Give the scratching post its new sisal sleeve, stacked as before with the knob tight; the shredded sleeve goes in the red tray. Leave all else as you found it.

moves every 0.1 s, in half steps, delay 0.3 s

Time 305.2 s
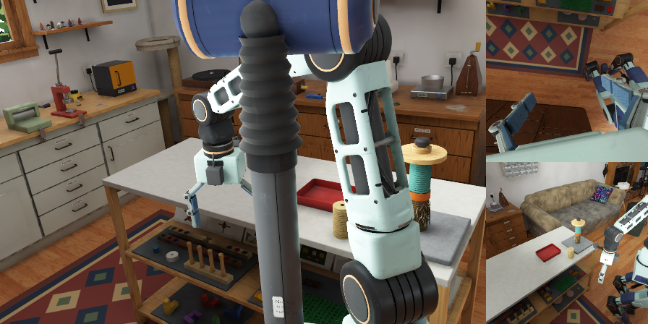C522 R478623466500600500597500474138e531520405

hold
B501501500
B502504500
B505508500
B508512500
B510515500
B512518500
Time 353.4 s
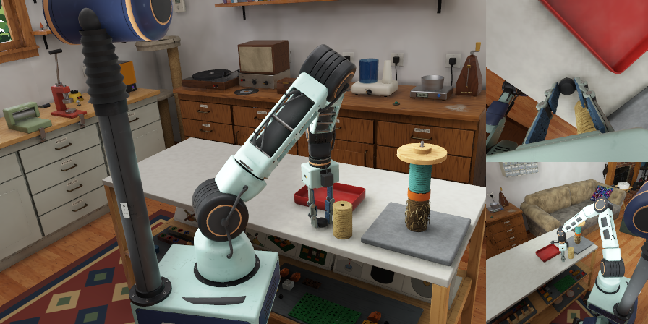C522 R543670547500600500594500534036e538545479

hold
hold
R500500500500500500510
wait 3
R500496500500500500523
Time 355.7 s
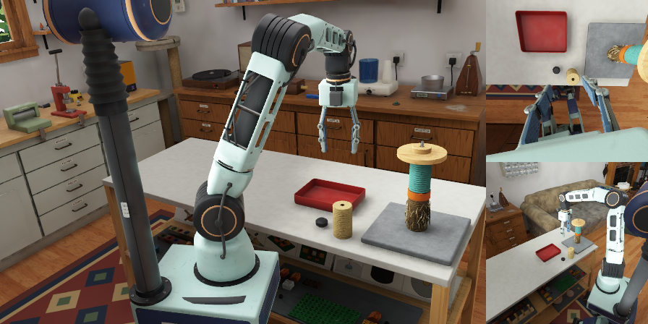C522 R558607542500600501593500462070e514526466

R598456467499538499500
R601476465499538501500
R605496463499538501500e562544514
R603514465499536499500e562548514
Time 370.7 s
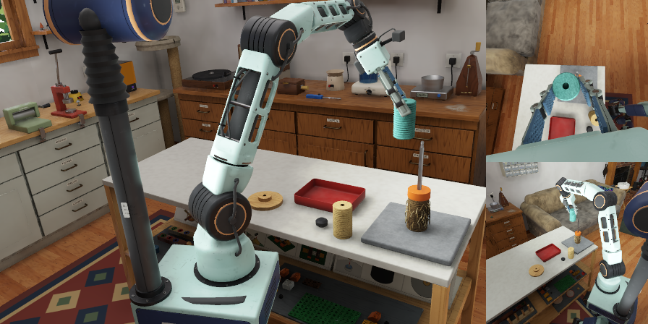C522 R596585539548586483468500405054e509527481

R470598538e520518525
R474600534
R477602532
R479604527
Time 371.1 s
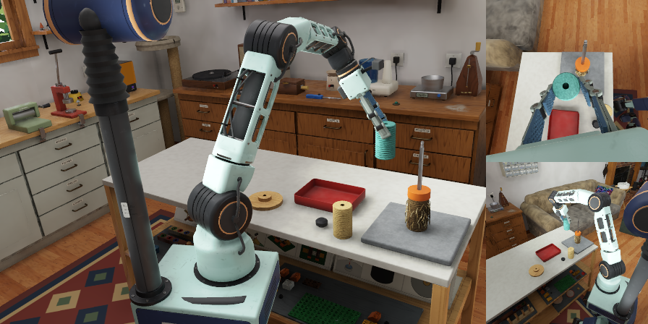C522 R587608551548586483467500405054e512531489

R482606522
R487606518
R490604512e525536534
R493584507
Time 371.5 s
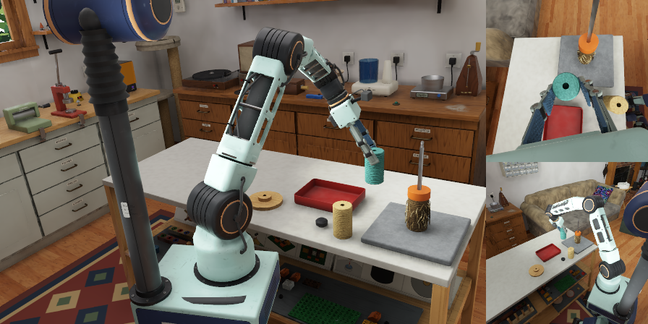C522 R583628557548586483467500405054e515535495

R499560501
R499536501
R499518499
R499506499
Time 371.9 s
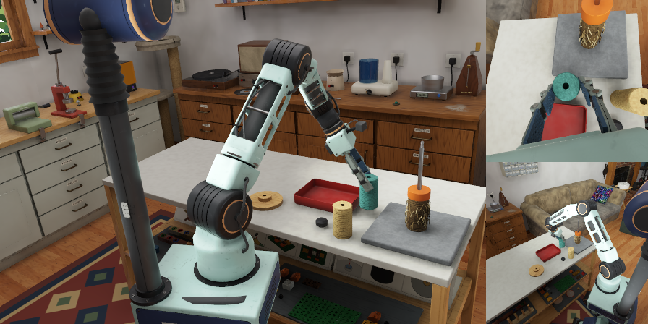C522 R581650560548586483467499405054e520542503

hold
R500504500
hold
R500500500
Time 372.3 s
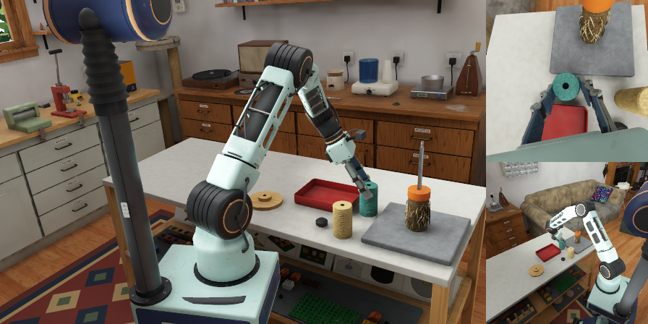C522 R581654560548586484468500405054e521544505

hold
hold
hold
R500500500500500500511
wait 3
R500500500500500500517
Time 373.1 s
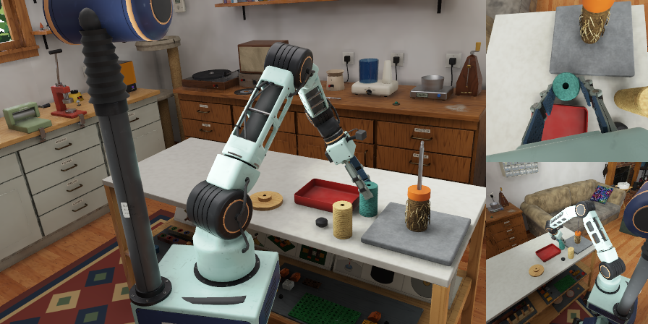C522 R581654560548586484468500405054e521544505

R500492500
R500482500
R502460496
R506438492
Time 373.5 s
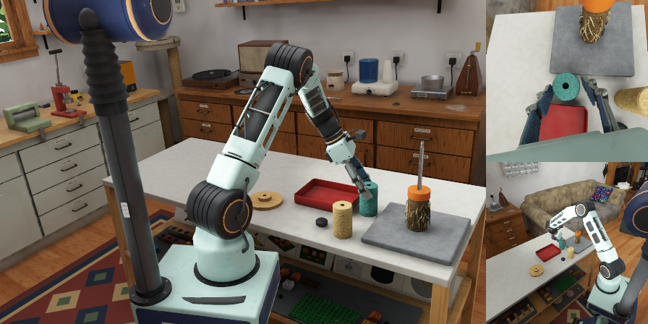C522 R581654560548586484468500405076e521544504

R514424477
R523424460
R533434445
R542448434
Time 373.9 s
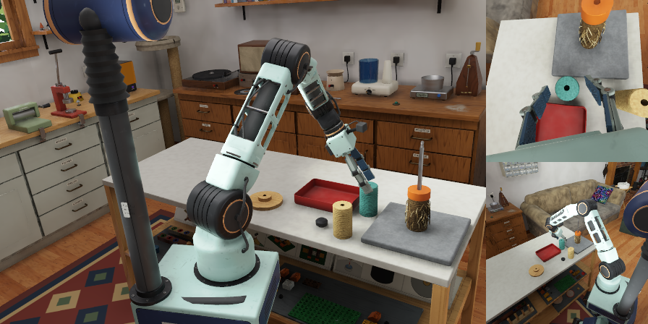C522 R581646559548586484468500405082e519540501

R546464425e499478449
R547478421
R546488423
R541496432
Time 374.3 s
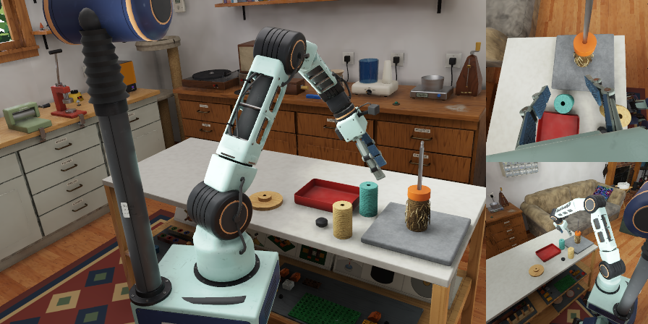C522 R588632548548586484468500405082e515533491

R529502452
R520504468
R509502483
hold
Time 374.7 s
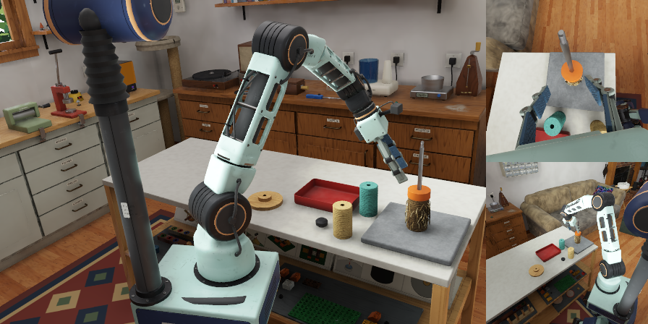C522 R598628532548586484468500405082e515529482

hold
hold
R507512499
R513526496
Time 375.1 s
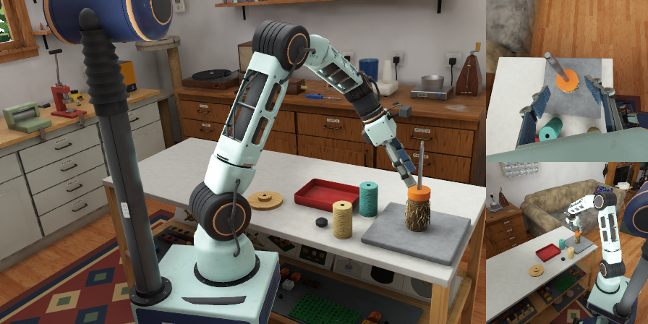C522 R601629527548586484468500405082e515529480

R520538495
R523542492500500500485
R519536494
R512524495
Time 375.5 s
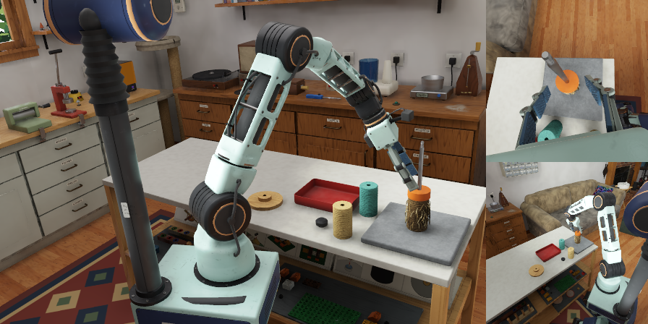C522 R603633527548586484468500405082e517530481

hold
R501502499
hold
R500500500500500500482
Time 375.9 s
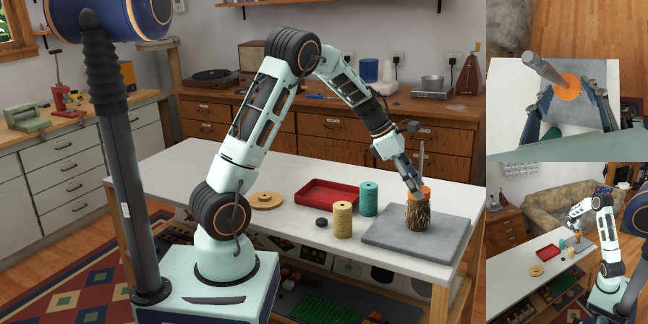C522 R606639526548586484468500405067e521533483

hold
hold
hold
hold
hold
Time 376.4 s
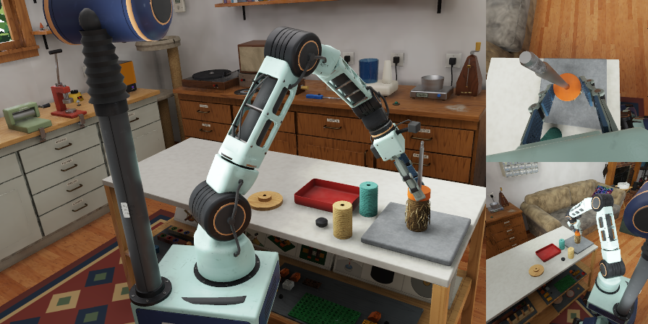C522 R606639525548586484468500405057e521533483

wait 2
R500490500
R500474500
R500450500
R500430500e484484480
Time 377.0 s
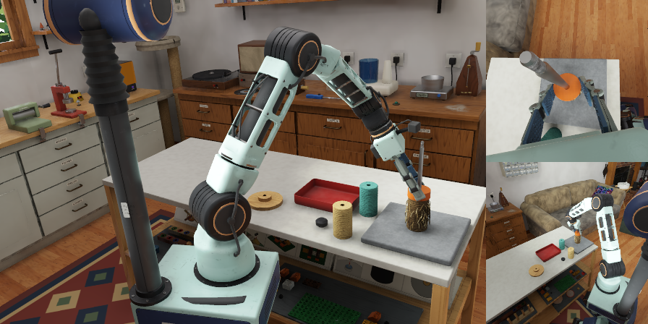C522 R606639525548586484468500405057e521533483

R500416500
R501408499
R500404500
R501404501
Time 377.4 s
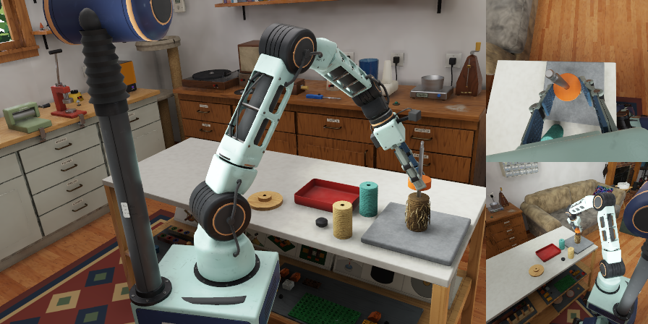C522 R606629526548586484468500405057e518530480

R501412501
R500426500
R500446500
R500466500
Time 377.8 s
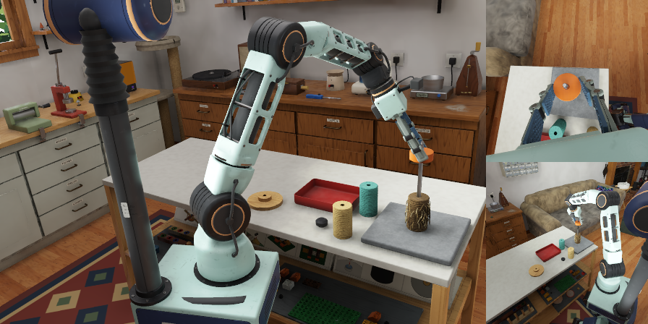C522 R606608525548586484468500405057e512527476

hold
R500496500
hold
hold
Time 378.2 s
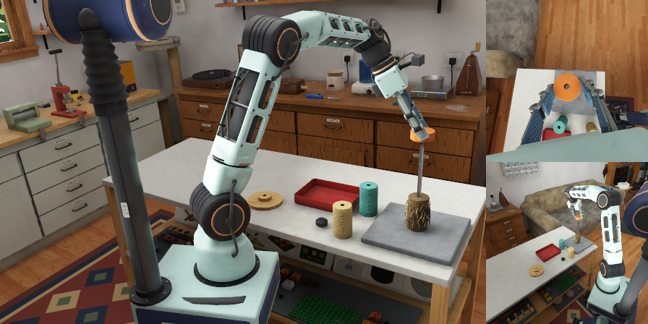C522 R606596525548586484468500405057e510526476

R501496513
R499494531
R495504556e527518524
R491520579500498500500
R492542586500496500500
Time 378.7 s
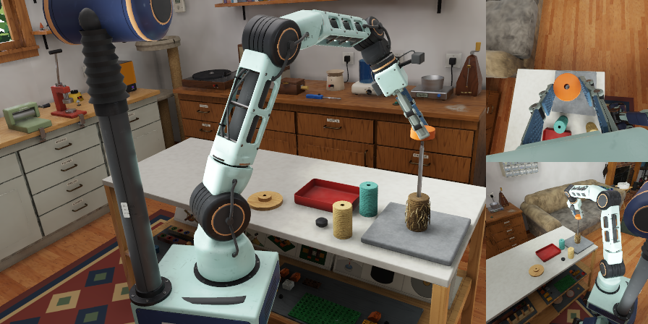C522 R606595527548586484468500405057e511527477

R491558587
R491570579
R493576572501496499500
R493580569
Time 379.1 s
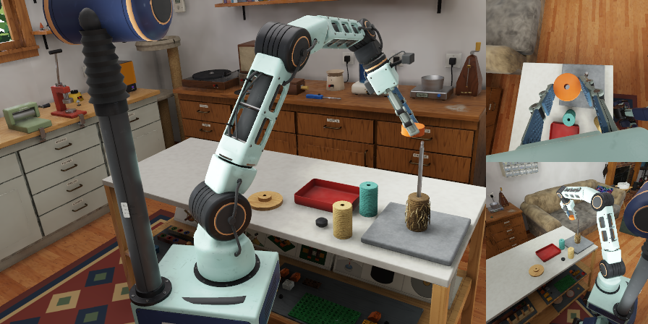C522 R604601544547587484469500405057e519533488

R493582566500496500500
R493586563
R493588561501496499500e522550545
R493590558
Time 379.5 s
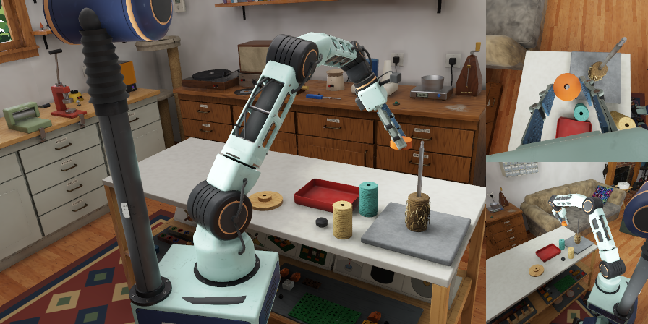C522 R603616559548587485470500404057e523540496

R493590555501496499500
R494594552
R495596548
R497596544503496500500
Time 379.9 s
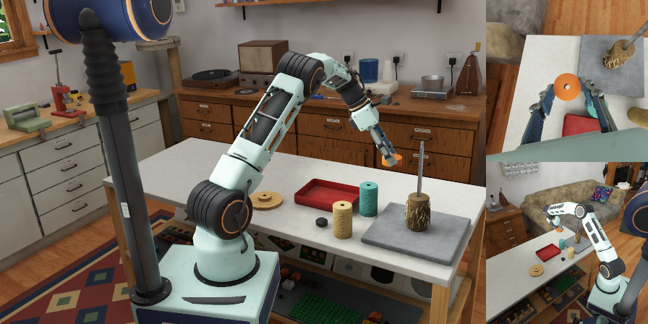C522 R601635572548586485472499404057e527552508

R496590537
R498572524e510550523
R498554513500498500500
R500532503
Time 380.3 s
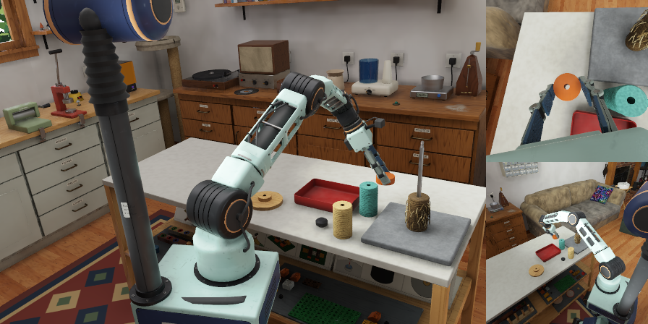C522 R600659584548587487474500403057e529570520

R500518500
R499508499
hold
hold
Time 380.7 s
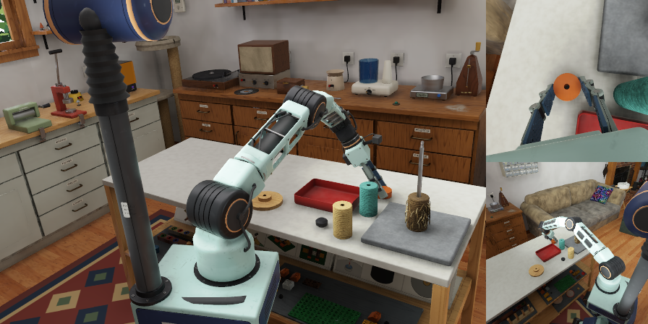C522 R600669586549586487475500403057e531575522

R500500500500500500500
hold
hold
hold
R500500500500500500512
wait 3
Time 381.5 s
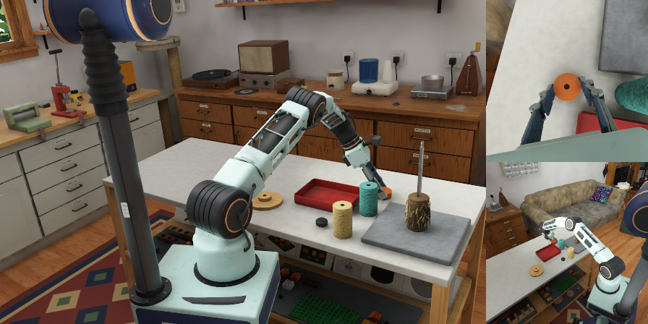C522 R600670586549586488475500403057e531575522

R500496500500500500509
R500484500
R500462494
R499434487500502500500
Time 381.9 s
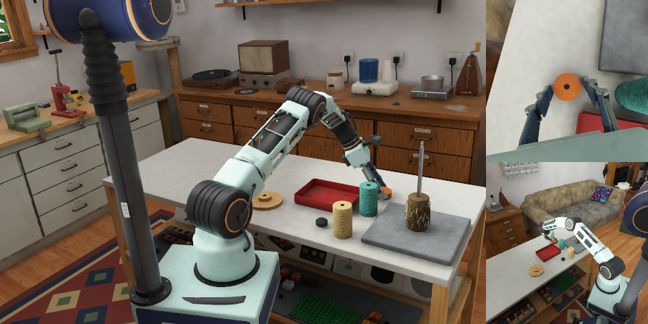C522 R600670586549586488475500403071e531575522

R501414475
R499410455500504500500
R500416432499504501500
R502430417499504501500e494424432
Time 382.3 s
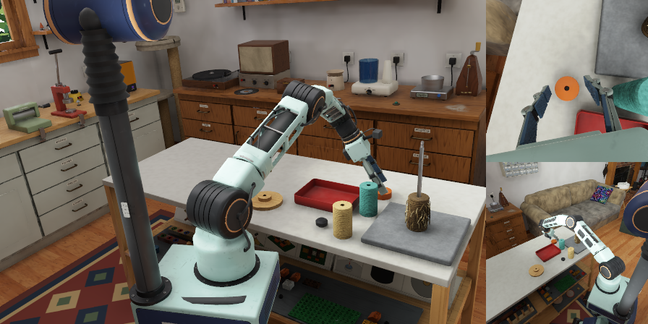C522 R600662585549586487475500403078e530569520

R500446405499504501500e492426426
R500460400499504501500e485432430
R499470395499504501500e480438431
R499480392499506501500
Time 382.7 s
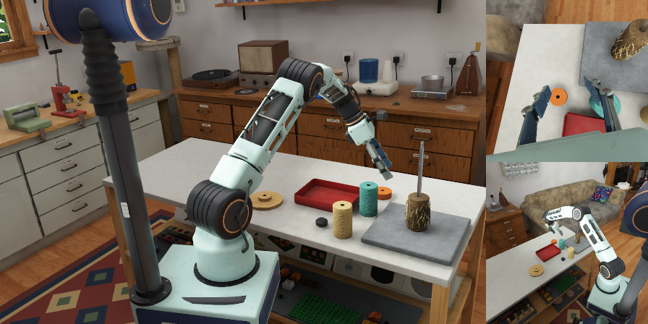C522 R600642569549586487472501404078e527548504

R500488394
R500496397499504501500
R500500411
R498502439
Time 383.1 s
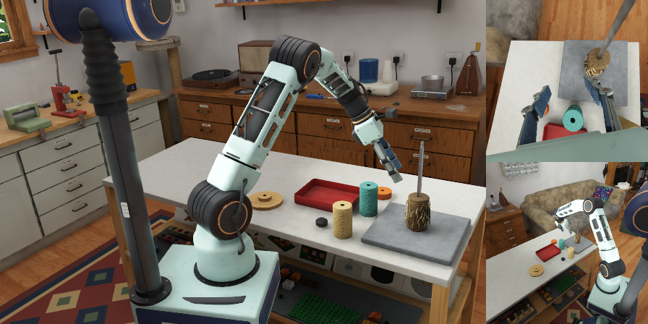C522 R600637549548586485470500405078e523538493

R500502465499502501500
R501502486
hold
hold
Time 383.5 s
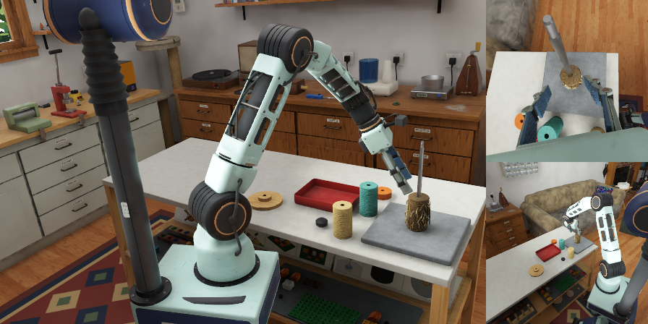C522 R599636530548586485469500405078e517531483

hold
R504508499
R509518498
R517534495e524516502
